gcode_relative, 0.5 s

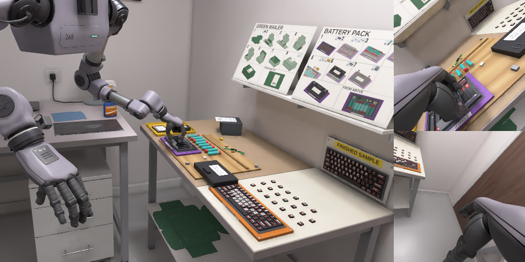R 419 -479 216, 0 0 -100, 100 0 0, 96, tips 15 -12 123, 26 105 124, 5 106 125, -16 106 122, -40 102 103. L 269 373 61, 6 6 -100, -77 -63 -8, 21, tips 15 -29 125, 22 -65 125, 5 -65 125, -11 -40 66, -27 -38 59. Base. Camera 879 -929 593, -35 88 -32, 92 38 6

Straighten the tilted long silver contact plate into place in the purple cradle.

T2 G91 G1 X-32.1 Y34.8 Z0.1 A-0.3 B0.0 C7.2 S20.8
